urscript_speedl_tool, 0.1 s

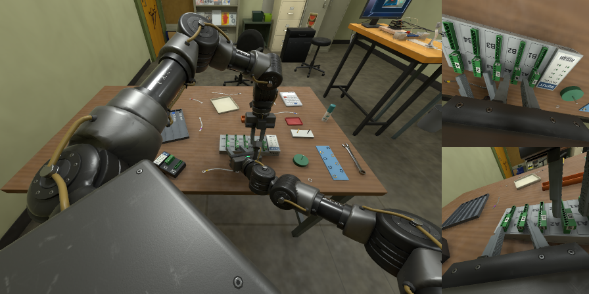R 60 509 449, -33 32 89, 95 12 30, 49. L 150 489 475, -1 96 -26, 100 0 -4, 25. Camera 552, 0 74 67, 100 0 0

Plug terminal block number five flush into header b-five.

speedl(in_tool([0.000, 0.000, 0.000, 0.00, 0.00, 0.00]), a=5) # right
rq_move(140) # right
speedl(in_tool([0.009, -0.001, 0.036, 0.00, 0.00, 0.00]), a=5) # left
rq_move(198) # left
